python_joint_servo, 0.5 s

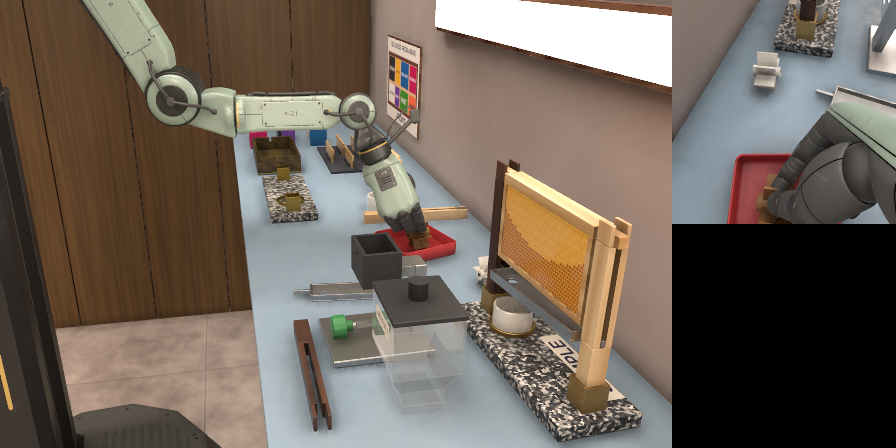R joints 14 21 69 -12 -67 101, 705 -165 863, 50 32 -80, -12 -90 -43, 0, tips 19 48 148, 23 64 150, 9 54 76, -14 51 68. Torso joints 779. Camera 220 -1284 1348, 25 89 -37, 96 -27 -1
arm.servo_j([0.237, 0.364, 1.213, -0.217, -1.177, 1.758])
arm.gripper.move(0.000)
arm.move_thumb(0.019, 0.048, 0.148)
arm.move_index(0.023, 0.064, 0.150)
arm.move_middle(0.009, 0.054, 0.076)
arm.move_ring(-0.014, 0.051, 0.068)
torso.move(0.779)

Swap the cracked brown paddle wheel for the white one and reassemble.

arm.servo_j([0.236, 0.365, 1.205, -0.219, -1.170, 1.760])
arm.move_thumb(0.021, 0.053, 0.147)
arm.move_index(0.023, 0.059, 0.149)
arm.move_middle(0.008, 0.053, 0.076)
arm.move_ring(-0.014, 0.051, 0.067)
